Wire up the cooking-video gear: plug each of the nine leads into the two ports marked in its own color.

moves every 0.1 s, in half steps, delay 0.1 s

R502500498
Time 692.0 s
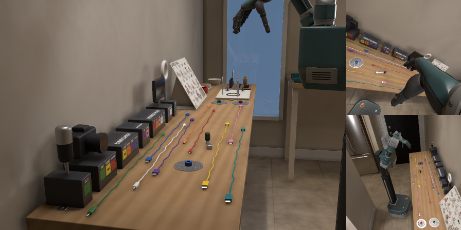C513 R570504586501600500413500550096t515488623i521606624m504606625r487607622l472604602e613449653

Rm500498500
Ri498500500m500481499r500489501l500498501
Ri496500500m500456485r500458494l502476507
Ri495500500m502444462r502436467l506446496
Rm502457456r503447447l507438468
Ri498500500m502481467r502475452l504461454
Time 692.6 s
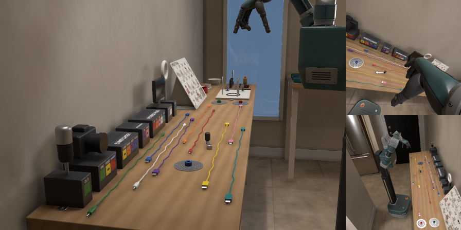C513 R570504586501600500413500550077t515488623i517605624m505554601r488552605l476565606e613449653

Rm501495486l501487464
Rm500498493l501500485
Rm500500495r500500498l501500497
Rl501500498 B500502502
B500506506
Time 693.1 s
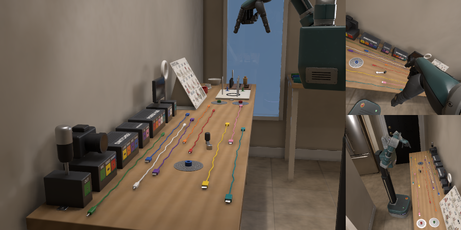C513 R570504586501600500413500550072t515488623i516605624m506543575r490540567l479539563e613449653

Rl500500498 B501513513
Rl500500498 B502521520
B502528527
B502535533
B501540539
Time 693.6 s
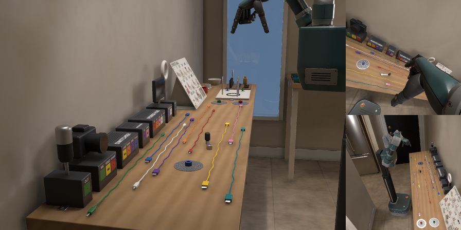C513 R565505574501600500410501544072t515488623i516605624m506544574r490540567l478539560e606449645

B502546545
B501550550
B502555554
B501559558
B502563561
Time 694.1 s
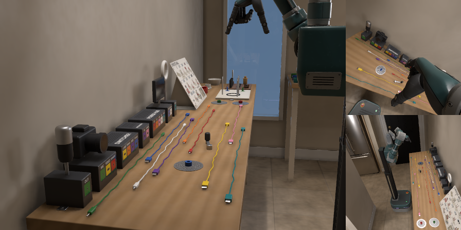C513 R557504539501600500404500529072t515488623i516605624m506544574r490540567l478539560e586449618

B501566564
B502568566
B501569568
B501570568
B501570568
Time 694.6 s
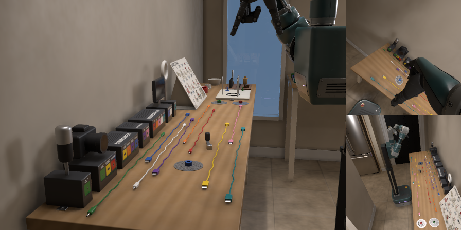C513 R554504490501600500400501506072t515488623i516605624m506544574r490540567l478539560e565449574

B501569567
B501567566
B501565564
B502562561
B502559558
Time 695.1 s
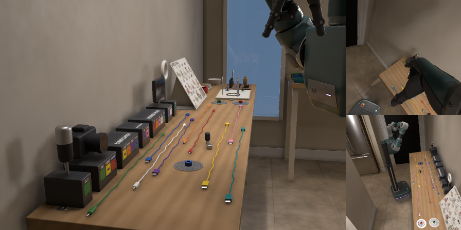C513 R564504441500600501401500483072t515488623i516605624m506544574r490540567l478539560e555449525

B502554553
B501550549
B502544543
B502539538
B502533532
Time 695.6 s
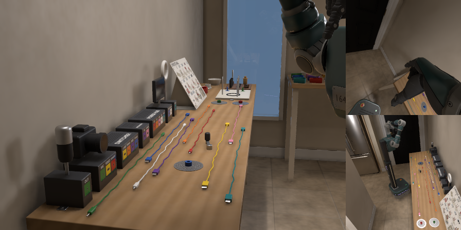C513 R579505406500600501406500466072t515488623i516605624m506544574r490540567l478539560e555449486

B501527526
B501519519
B501512512
B501505506
hold
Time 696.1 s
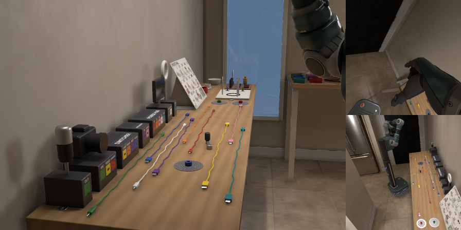C513 R587505392500600501409500459072t515488623i516605624m506544574r490540567l478539560e558449468

hold
hold
hold
hold
R493508505498506500500t500505501i499496501
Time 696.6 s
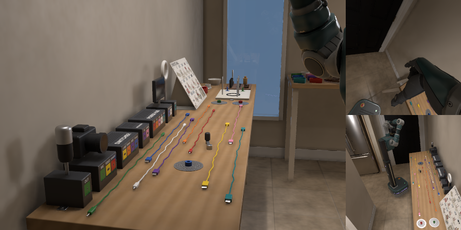C513 R586504393500600501409500459072t515488623i516605624m506544574r490540567l478539560e558449468

R478518514496512499500t500510501i499490501
R455532529491518498500t500511501i500489501
R435546542489522496500t500513500i500487500
R417560553489526496500t500512500i500487500
R408570559489528496500t500513500i500487500
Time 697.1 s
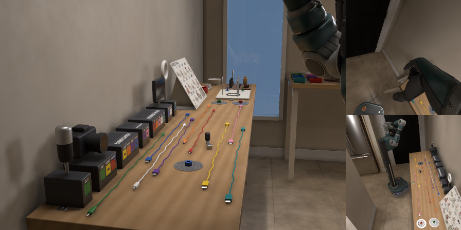C513 R576512399502600494404500472051t515502624i515591625m506544574r490540567l478539560e552451473

R402572562489526498500t500514500i500487500e445536574
R402572562490524500500t500513500i500488500e450540577
R402572562490524500500t500510500i500489500e452546577
R404574560490524500500t500509500i500495500
R402574558490524502500t500501500i500496500
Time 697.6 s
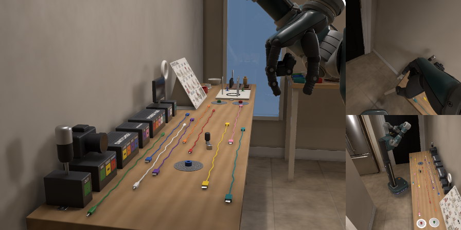C513 R551530414502599484400501494023t515520624i515572625m506544574r490540567l478539560e538461492

R402574560490524502500t500502500
R402572560490524502500t500502499i500496499r500500499l501500499
R404572560488524502500t501515497i502485497m500500498r500501498l501500498e477568580
R404572560489524504500t500501500i500499500m500500501r500501500l500500499
R404572560491526504500t501511498i501490498m500500499r500501499l500500499
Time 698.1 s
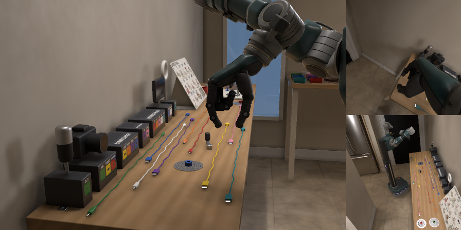C513 R525549429498597475401501514009t516529623i516563624m506544573r490540565l479539559e529477511

R402572560491526504500t499494502i498507502m500500502r500500501l500500501
R400572561491524504500i499505501m500500501
R400572561491524506500
R402572560491524506500t500497500e507574554
R402572558489524506500e507574546
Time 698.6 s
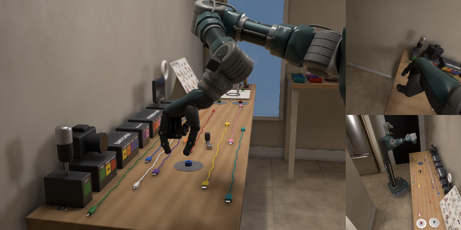C513 R500568444489594468406501534016t515525625i515568625m506544575r490540566l479539560e528495528

R402574560489524506500e509560535
R400572561491526508500
R402572558491526508500
R401570556491526508500e498554511
R405572556489526508500
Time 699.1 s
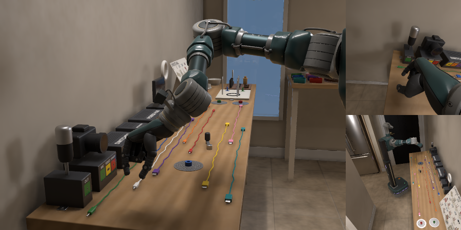C513 R475586459478591464415500553017t515525624i515568625m506544575r490540566l479539560e529509535

R414568552489526508500
R427558541492524510500
R448542527493520507500
R466526513495514505500
R485510505
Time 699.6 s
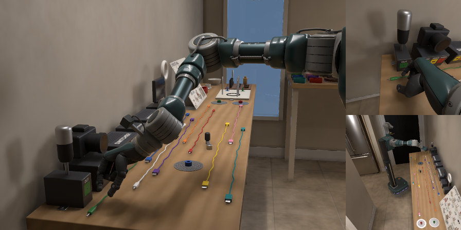C513 R456602470466586463427501569017t515525624i515568625m506544575r490540566l479539560e527520533

hold
hold
hold
R502498498
hold
hold
R504498499
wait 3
R496504493500496502500t500497500i500503500
R491512485500490502500
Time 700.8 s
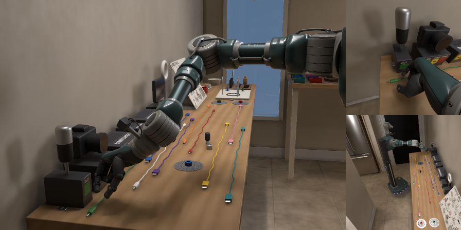C513 R454602470464586463429500570017t515525624i515568625m506544575r490540566l479539560e526521532

R484524481500482500500t500498500
R482532481500480500500
R489534486500486500500
R498528492
R502520498
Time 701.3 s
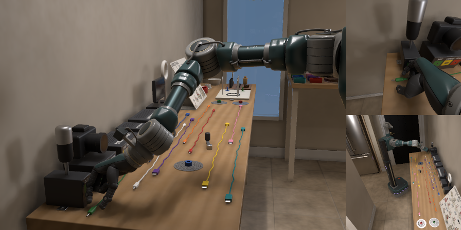C513 R450609466469586459421500561021t515522624i515571625m506544575r490540566l479539560e524524529

R502512500
R502506500
hold
hold
hold
R496500503t500505500i500495500
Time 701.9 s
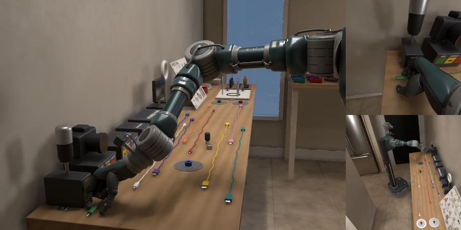C513 R450612466469585459420500561021t516522624i515571625m506544575r490540566l479539560e524526528

R493500505
R493500505
Rt499504500i500495500
Rt499504500i500496500
Rt499504500i500495500
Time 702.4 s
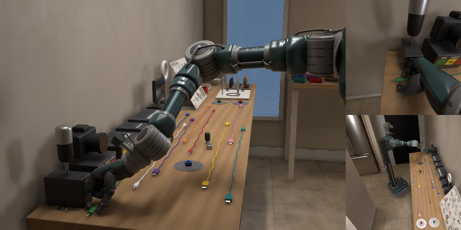C513 R449612467469586459420500561013t516527624i516565626m506544574r490540566l479539560e524526528

Rt499504500i500495500
Rt499505500i500495500
Rt499505500i500495500
Rt499505500i501494500
Rt499506500i501494500
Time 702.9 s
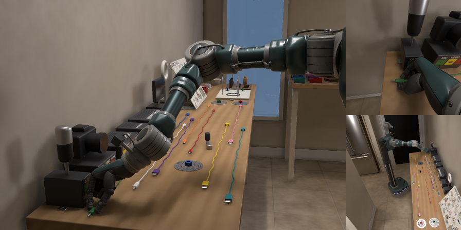C513 R449612467469585459420500561005t516532625i516559626m506544574r490540566l479539560e524526528

R502498500t499506498i501494498m500500499l500500499
R502492500t500514495i502487494m500500497r500500497l500500498
R504484499t501523490i504479489l501500497
R509472496t501519493i503483493m500500497r500500497
R513468495t500511497i502490497m500500497r500500497l501501497
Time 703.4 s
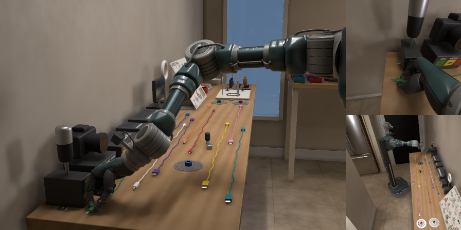C513 R449610467469586459421500561001t516534624i516556625m506544572r490540564l479539558e524525529

R509476496t500510497m500500497r500500497
R506490499m500500497l501501498
Rm500500497r500500497l500500498
hold
Rm500500497r500501497l500500498
R507498496e497492496
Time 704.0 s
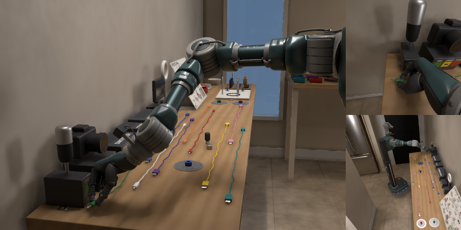C513 R450607467469586459420500561002t516534624i517557626m506544567r490540559l479540554e525523530

R515498495m500500497r500501498l500501498e500494500
R525496493
R535498493
R537500493m500501498r500501499l500501499
R531500492
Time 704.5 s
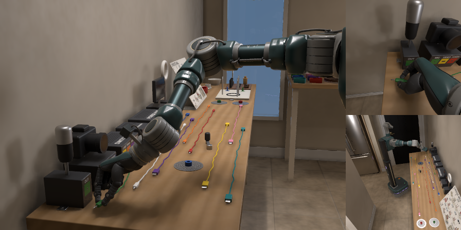C513 R455606465469586459420500561002t516534624i517557626m506544564r490541557l478541551e525522531

R521498494
Rt501511497r499501499
hold
hold
B501502498
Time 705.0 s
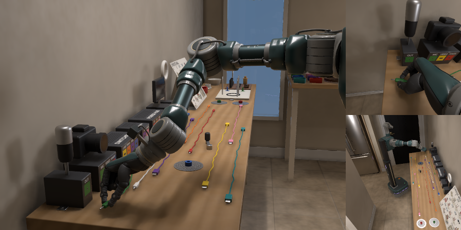C513 R459606465469586459420500561002t517534624i517557626m506545562r490543556l478542551e526523532

B506510491
B512523481
B520536471
B526547464
R503498495 B530554458
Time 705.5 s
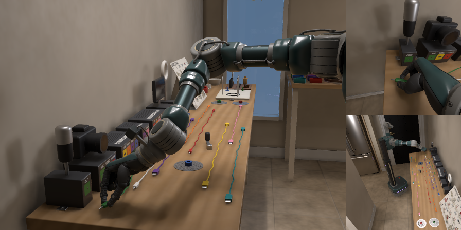C513 R458606464466586461424500565002t517534624i517557626m506545562r490543556l478542551e528523528

B532558454
B533558452
B533556453
B530552457
B526545464
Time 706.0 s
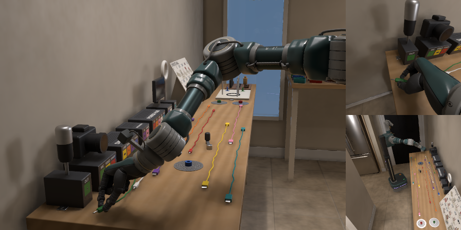C513 R457606458461586466435500576002t517534624i517557626m506545562r490543556l478542551e537523511

B520536472
B513524480
B506511490
hold
hold
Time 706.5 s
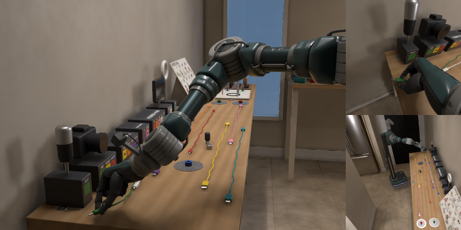C513 R456606456458586470441500581002t517534624i517557626m506545562r490543556l478542551e540523501

hold
hold
hold
hold
hold
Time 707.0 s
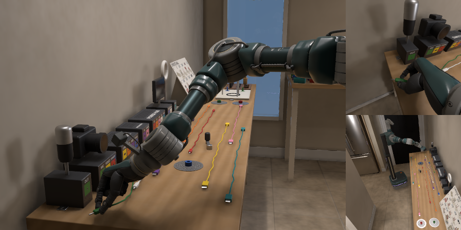C513 R456606456458586470441500581002t517534624i517557626m506545562r490543556l478542551e540523501

hold
hold
hold
R511494502500502500500
R520490506500506500500
R529486511500514500500
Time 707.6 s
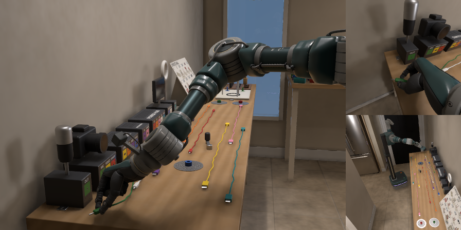C513 R456606456458586470442500581002t517534624i517557626m506545562r490543556l478542551e540523501

R531484514500524502500
R530488516500536502500
R527492515498546502500
R523496514500554500500t501512496i501488495
R520496516500558500500t502514495i502486494
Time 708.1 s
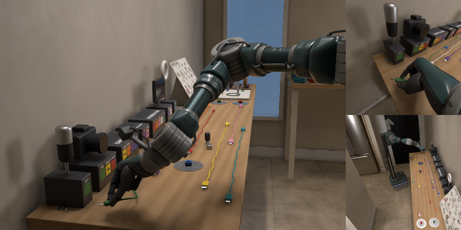C513 R463603461451585480463500593002t517534624i517557626m506545562r490543556l478542551e541523502

R518496519500558498500t502517494i503483493e469506469
R517494523501556496500t501515495i503486495r500501500e472500471
R507492527501556494500t500517494i502484494
R496494529499556494500t500519493i502482492
R481496526499552496500t500522491i503479490
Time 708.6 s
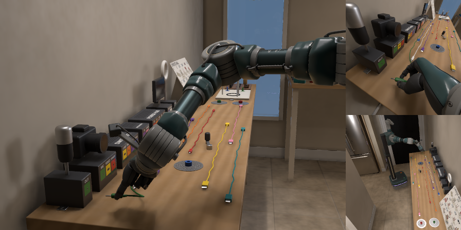C513 R466602467450586506511500599002t518534624i517556625m506545562r490543556l478542551e534524495

R472494522499544496500t500514495i503486494
R473494516500532498500t499510497i501491497
R482496510500522500500
R493496505
hold
